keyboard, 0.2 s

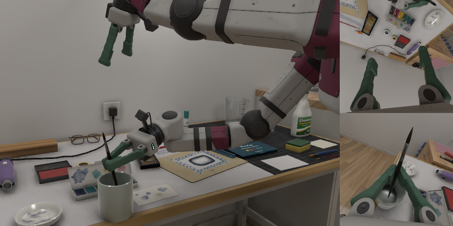R -141 282 685, -70 32 -63, -67 0 74, 0. L -136 28 796, -27 92 29, -35 18 -92, 100. Camera 1169, 0 22 98, 100 -2 0

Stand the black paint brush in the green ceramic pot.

R> d1 f16
